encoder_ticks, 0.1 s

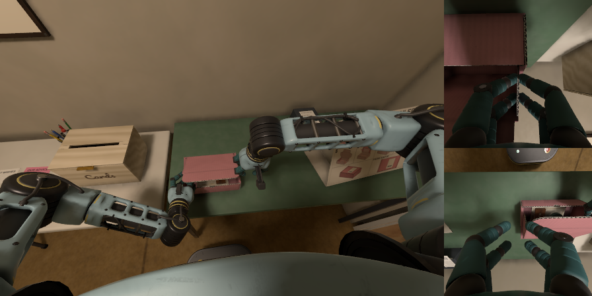R joints 80 50 -95 133 65 -84 -3, 371 -134 215, 20 -1 -98, 4 100 0, 22, tips 19 -19 131, 19 19 131, -19 19 131, -19 -19 131. L joints 61 31 -127 116 -21 -90 31, 415 98 104, 89 -4 -45, 5 100 2, 0, tips 18 6 130, 19 -6 130, -19 -6 130, -19 6 130. Torso joints 794. Base. Head -8 55. Camera 124 -11 703, 57 -8 -82, -14 -99 0
2953,2620,968,3560,2784,1088,2013,22,19,-19,131,19,19,131,-19,19,131,-19,-19,131,2747,2396,599,3364,1814,1027,2400,0,18,6,130,19,-6,130,-19,-6,130,-19,6,130,794,0,0,2048,1959,2674

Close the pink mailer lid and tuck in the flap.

2947,2449,977,3486,2802,1049,2101,21,19,-19,131,19,19,131,-19,20,131,-19,-19,131,2747,2395,598,3364,1814,1027,2400,0,18,-15,118,19,28,104,-19,29,103,-19,-28,103,794,0,0,2048,1959,2674
